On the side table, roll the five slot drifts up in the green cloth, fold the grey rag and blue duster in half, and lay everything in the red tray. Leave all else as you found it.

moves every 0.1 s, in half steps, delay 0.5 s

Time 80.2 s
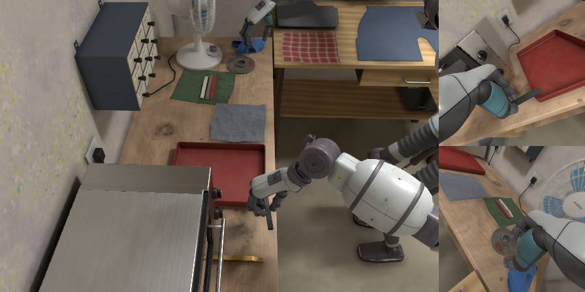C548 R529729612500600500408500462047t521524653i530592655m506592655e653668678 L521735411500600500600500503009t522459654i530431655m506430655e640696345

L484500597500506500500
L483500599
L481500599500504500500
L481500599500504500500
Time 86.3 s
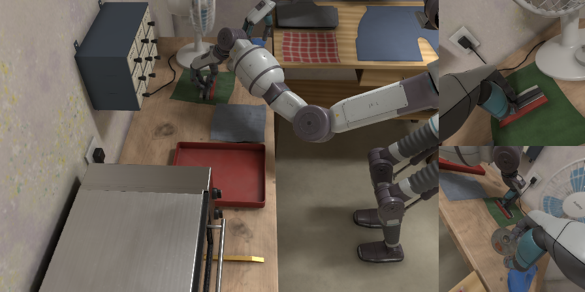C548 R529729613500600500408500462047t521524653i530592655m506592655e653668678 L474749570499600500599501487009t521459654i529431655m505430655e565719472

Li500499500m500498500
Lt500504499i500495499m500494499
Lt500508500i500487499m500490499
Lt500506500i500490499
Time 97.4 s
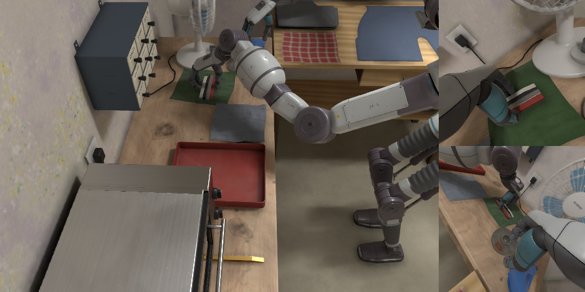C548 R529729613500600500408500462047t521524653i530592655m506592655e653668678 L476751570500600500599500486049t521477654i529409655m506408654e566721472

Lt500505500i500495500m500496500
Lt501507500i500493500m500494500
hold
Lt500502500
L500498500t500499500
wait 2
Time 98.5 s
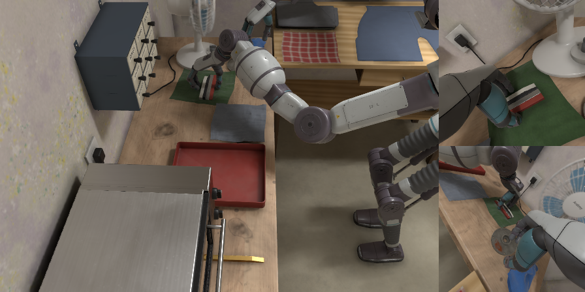C548 R529729613500600500408500462047t521524653i530592655m506592655e653668678 L476751570500600500599500486063t521484653i529401654m506401654e566721472

L502470499
L505450495
L509440488
L521440460500502500500
L535454433500506500500e499508429
L544472415498508499500e506520408
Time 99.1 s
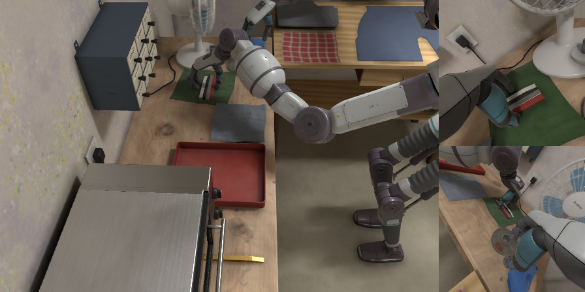C548 R529729613500600500408500462047t521524653i530592655m506592655e653668678 L476748570500600500599500486062t521483653i529401654m506401654e566720471

L548486407499508498500e516526405
L551496404499508496500e524530405
L549494405501508498500e526524405
L550496406501508498500
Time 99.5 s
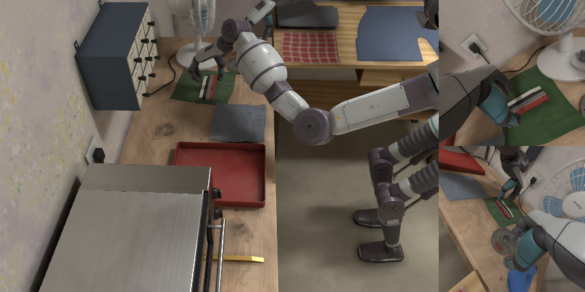C548 R529729613500600500408500462047t521524653i530592655m506592655e653668678 L480737563500600500599501484063t521483654i529401654m506401654e565720463

L549496405499508498500
L549494405499508498500
L547494403499508498500
L545496402499508498500e538504405
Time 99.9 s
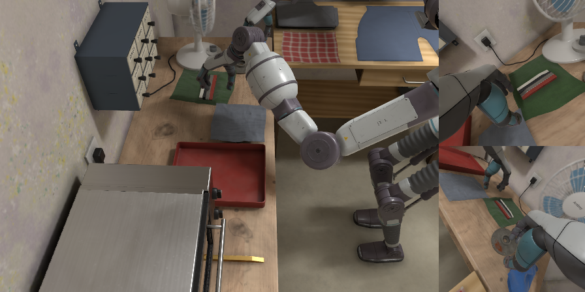C548 R529729613500600500408500462047t521524653i530592655m506592655e653668678 L490734543499600500598501479063t521483654i529401654m506401654e569725443

L543496402499508498500e541498403
L541498401501508498500e547496405
L539498401501508496500
L537500400499512496500
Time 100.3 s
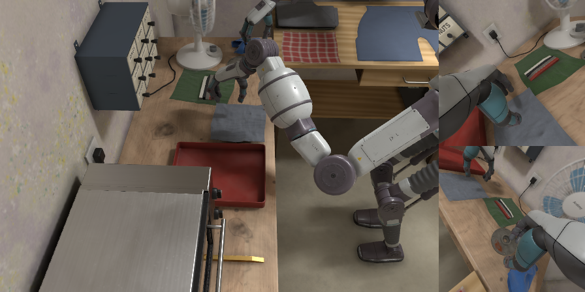C548 R529729613500600500408500462047t521524653i530592655m506592655e653668678 L500733523499600500596501473063t521483654i529401654m506401654e576729423

L534498399499516498500
L530498396501520498500
L528500396501522498500
L524500395501522498500
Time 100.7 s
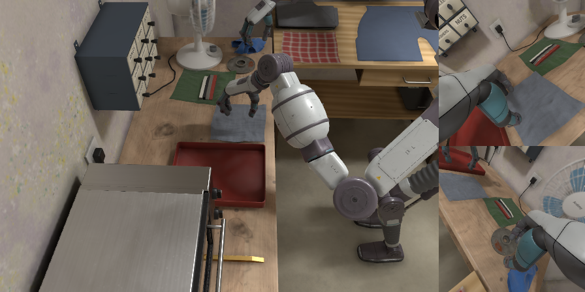C548 R529729613500600500408500462047t521524653i530592655m506592655e653668678 L508732502499600500595501468063t521483654i529401654m506401654e586729403

L522500396501522498500
L520502396501522498500
L518502395501522498500
L518502395501522498500
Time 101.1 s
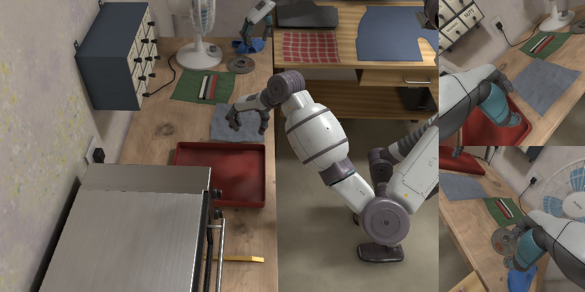C548 R529729613500600500408500462047t521524653i530592655m506592655e653668678 L515732480500600500589500455063t521483654i529401654m506401654e599724382

L516502396501522498500
L516502396501522498500
L516502396500522500500
L514504396500524500500
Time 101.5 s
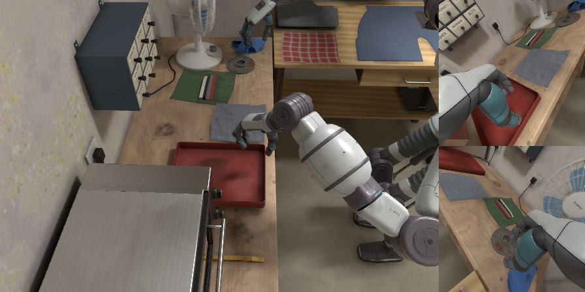C548 R529729613500600500408500462047t521524653i530592655m506592655e653668678 L519733458500600500581500441063t521483654i529401654m506401654e615715364

L512506395501524498500
L506506394501524498500
L502508395501524498500
L495512397500522500500
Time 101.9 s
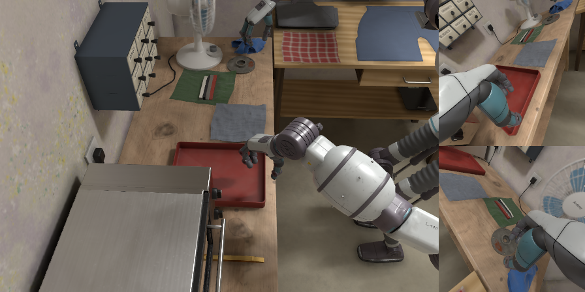C548 R529729613500600500408500462047t521524653i530592655m506592655e653668678 L522733439500600500571500430063t521483654i529401654m506401654e625705353

L490516398498518499500
L484522398498516499500
L475524400498518501500e486508506
L469528402498518501500
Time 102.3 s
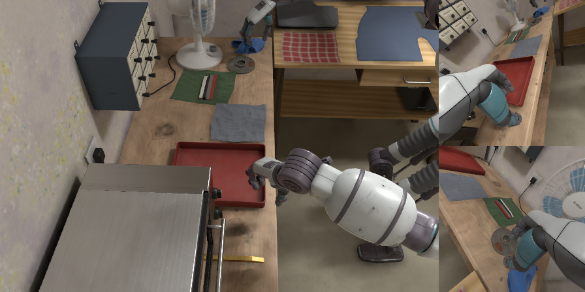C548 R529729613500600500408500462047t521524653i530592655m506592655e653668678 L524735413500600500556500417063t521483654i529401654m506401654e637691344

L463530409498518501500
L456534434496512499500
L452534462
L457530482
